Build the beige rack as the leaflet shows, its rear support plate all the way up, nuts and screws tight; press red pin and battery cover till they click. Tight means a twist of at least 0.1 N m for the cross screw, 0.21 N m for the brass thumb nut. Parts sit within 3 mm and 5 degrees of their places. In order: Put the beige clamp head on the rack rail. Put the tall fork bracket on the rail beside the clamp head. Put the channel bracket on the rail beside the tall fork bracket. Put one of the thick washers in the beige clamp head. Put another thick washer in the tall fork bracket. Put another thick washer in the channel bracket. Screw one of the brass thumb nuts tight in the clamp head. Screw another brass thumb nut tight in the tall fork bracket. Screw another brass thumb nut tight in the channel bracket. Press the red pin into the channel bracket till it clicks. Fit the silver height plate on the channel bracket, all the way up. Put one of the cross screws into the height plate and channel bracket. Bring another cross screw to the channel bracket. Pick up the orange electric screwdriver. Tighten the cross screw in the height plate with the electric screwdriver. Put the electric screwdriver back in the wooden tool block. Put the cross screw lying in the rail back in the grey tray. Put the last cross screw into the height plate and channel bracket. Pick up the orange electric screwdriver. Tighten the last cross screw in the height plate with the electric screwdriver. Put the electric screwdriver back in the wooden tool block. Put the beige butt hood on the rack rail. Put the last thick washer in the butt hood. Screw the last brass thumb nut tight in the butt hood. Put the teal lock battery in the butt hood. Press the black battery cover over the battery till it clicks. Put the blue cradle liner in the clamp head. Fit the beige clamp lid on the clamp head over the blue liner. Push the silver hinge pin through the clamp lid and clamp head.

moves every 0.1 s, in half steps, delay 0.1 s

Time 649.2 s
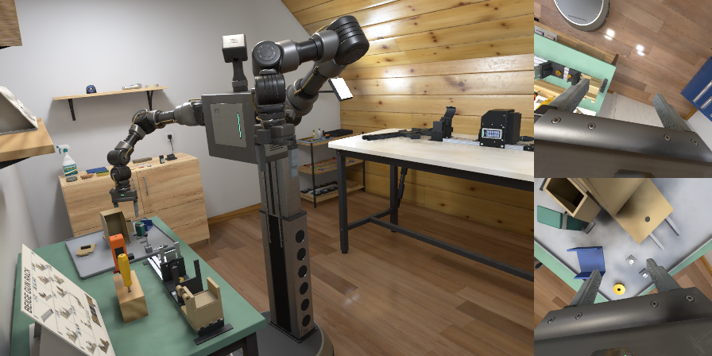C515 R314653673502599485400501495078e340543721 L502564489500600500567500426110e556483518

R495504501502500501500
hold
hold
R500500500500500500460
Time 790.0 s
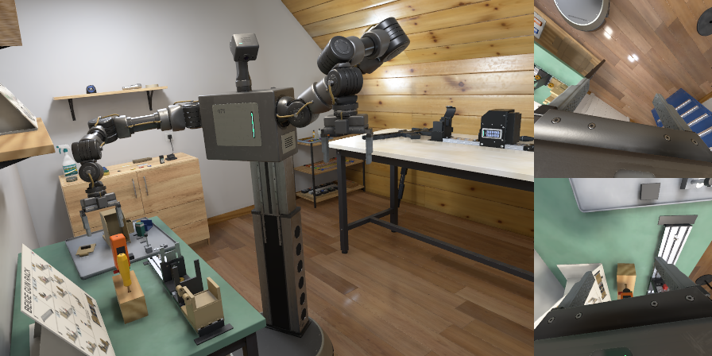C515 R341622562511597481573505568105e326539632 L549564503500600500587500450110e593483548

R492502505 B500500434
B500500429
B500500431
L503500499 B500500440
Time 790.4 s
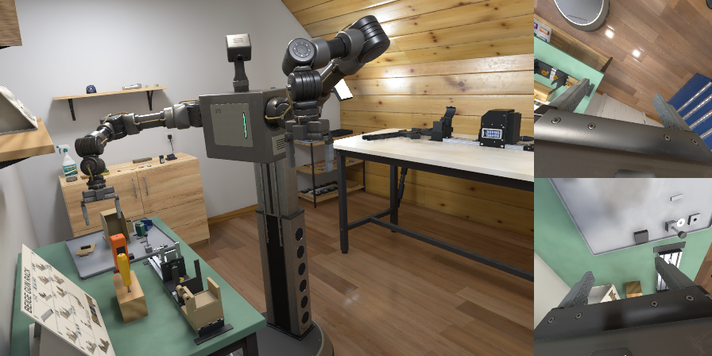C515 R327623591508597479585505553105e326539660 L520564493500600500576500435110e574483530

B500500454
R504498498 B500500469
L504502500
R503500495 L505502499
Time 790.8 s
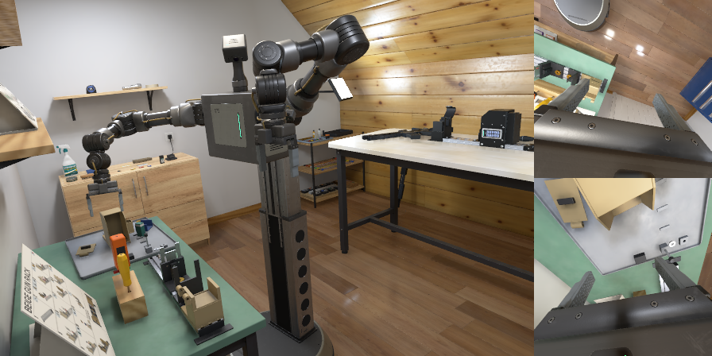C515 R323623609505597478590505542105e330539682 L503564489500600500568500426110e556483518

hold
R502498497
hold
hold
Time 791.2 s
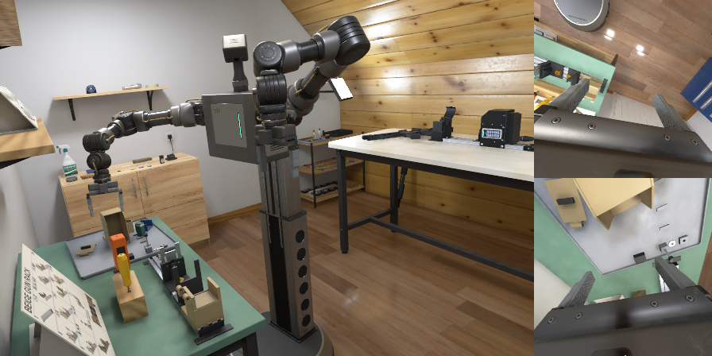C515 R323623609505597478591505542105e330540682 L503564489500600500567500426110e556483518

L498498503
hold
hold
hold
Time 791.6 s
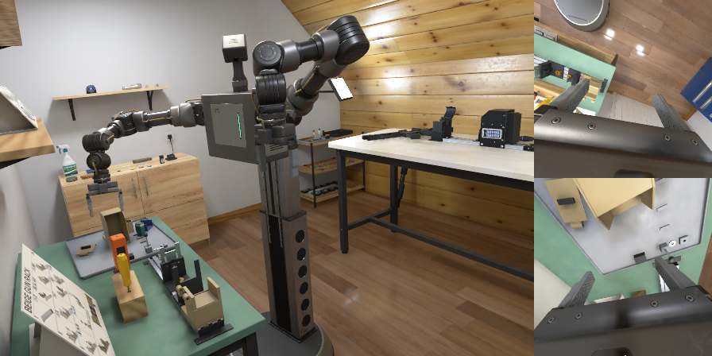C515 R323623609505597478591505542105e330539682 L503564489500600500567500426110e557483518

R494500517503498502500
R487500537508494502500
R478502566513488506500
R471504586519484507500
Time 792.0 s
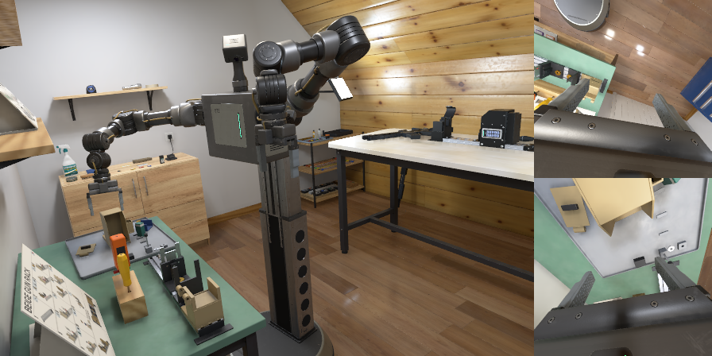C515 R321623613505598481589505545105e330539683 L503564489500600500567500426110e557483518

R467510601522482506500e500478531
R465514600522484506500e500472528
R470514587519486507500
R478512566516488505500
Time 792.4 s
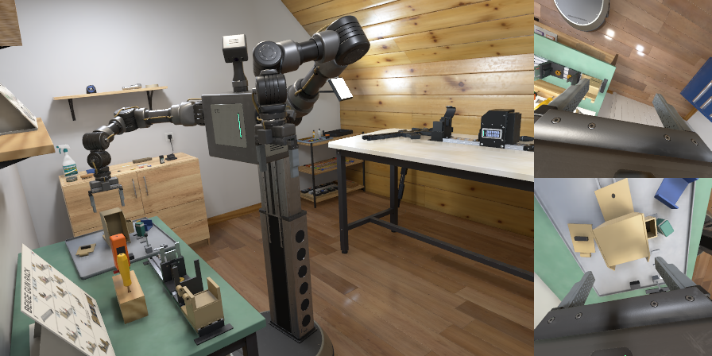C515 R316624629502600493584502554105e330535689 L503564489500600500567500426110e557483518

R489508538
R494504513504498500500
hold
R501500498
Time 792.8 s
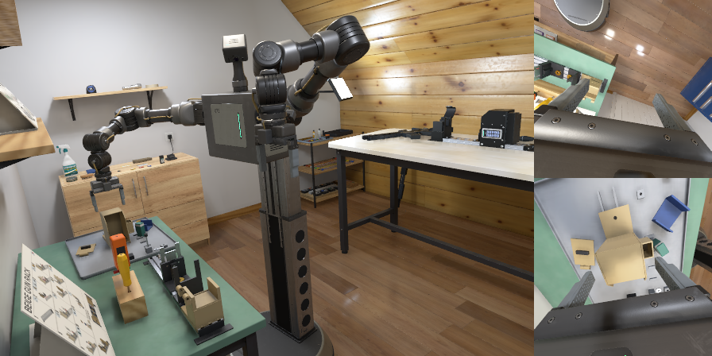C515 R313626638500600500581500558105e331535692 L503564489500600500567500426110e557483518

hold
hold
R501518498
R500540496499498502500
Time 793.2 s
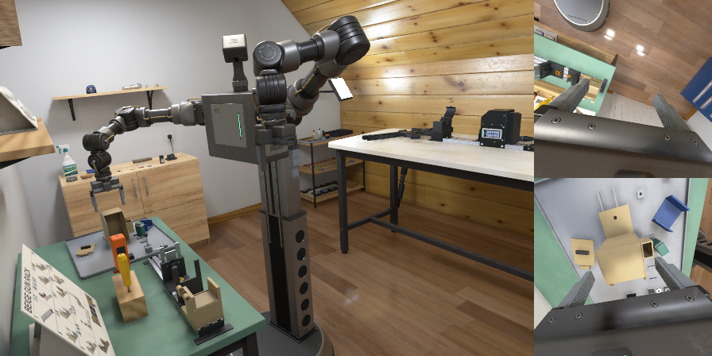C515 R313626638500600500581500558105e331535691 L503564489500600500567500426110e557483518

R501560494
R500566496
R501558498
R500542500
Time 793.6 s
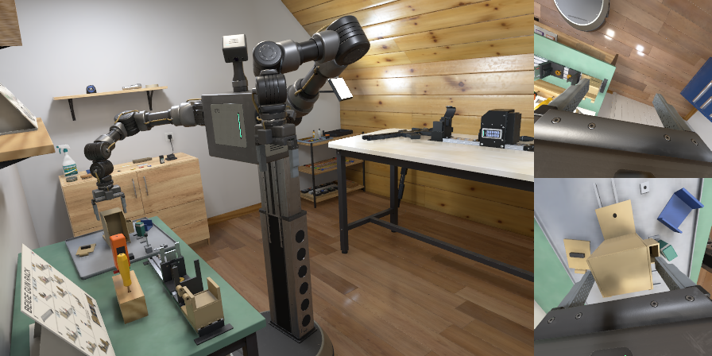C515 R313637637500600500581500559105e330540689 L503564489500600500567500426110e557483518

R500522500
hold
hold
hold
R500500500498500499467
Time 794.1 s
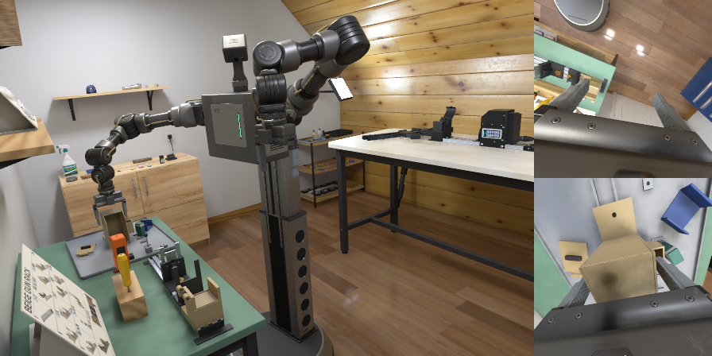C515 R313641637499600500581501559105e331543688 L503564489500600500567500426110e557483518

hold
hold
hold
hold
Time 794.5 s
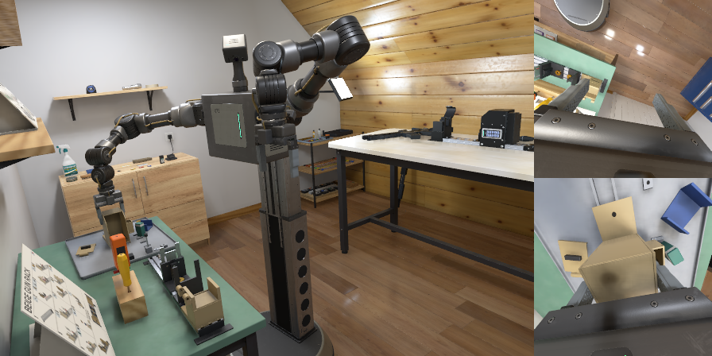C515 R313641637500600499581501559084e331543688 L503564489500600500567500426110e557483518

hold
R502488501
R502470501
R500440500
R502406497e499446509 Le498500499
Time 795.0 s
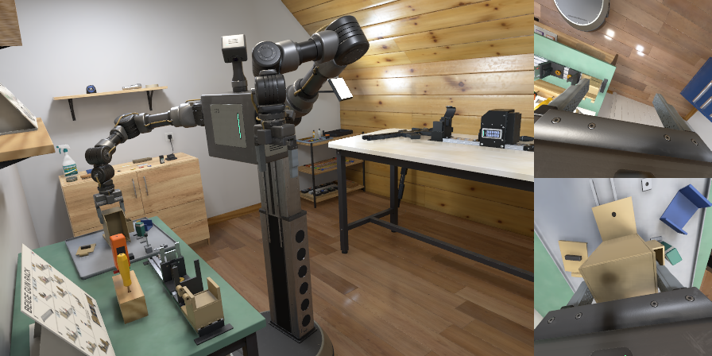C515 R313640638500600499581500559084e331543689 L502564489500600500567500426110e557483518

R519384484e500426504
R544388466e500422488
R570408447502502501500e500428465
R584434434e501440449
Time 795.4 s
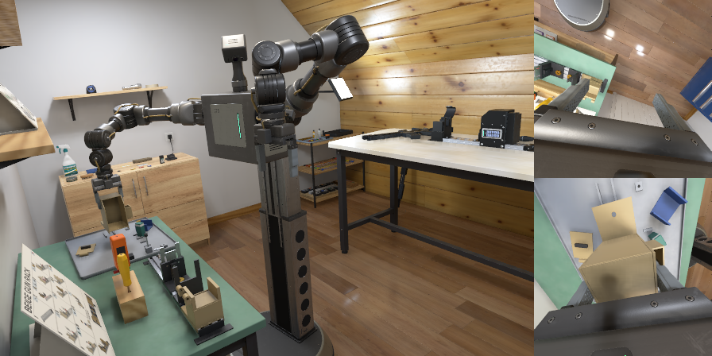C515 R318621634500600499581501559084e331531690 L502564490500600500567500426110e557483518

R593450428e503448434
R597460425500500500500e505458426
R599470426e508468418
R599480426500502500500e510482410
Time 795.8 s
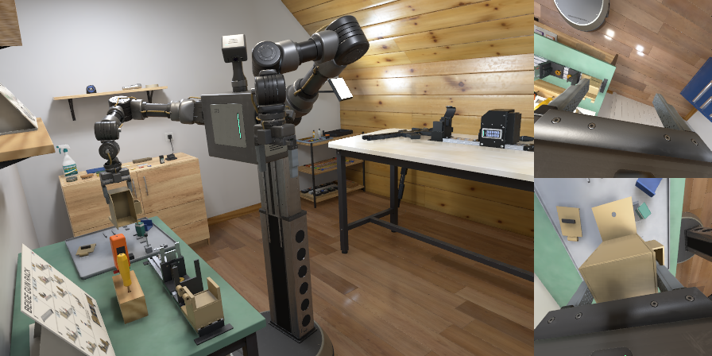C515 R335613620499600500582501557084e331522678 L502564489500600500567500426110e557483518

R602488424e515492399
R603492422e520496393
R602494424501500498500e528492393
R601492423501502498500e535488392
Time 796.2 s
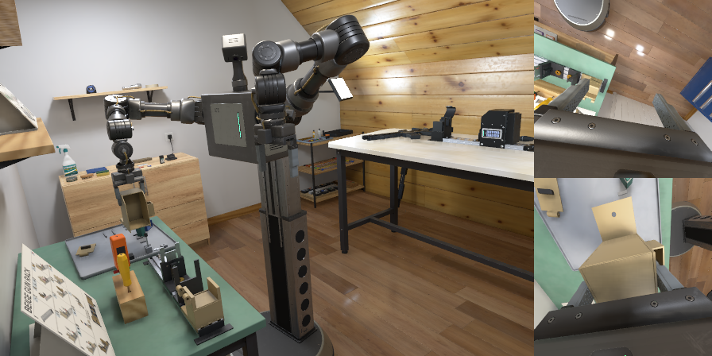C515 R354612606499600500583501556084e333520660 L502564489500600500567500426110e557483518

R600490425500502500500e546476390
R601490426e554476388
R600492428500500500500e559484391
R600492428500502500500e562496397
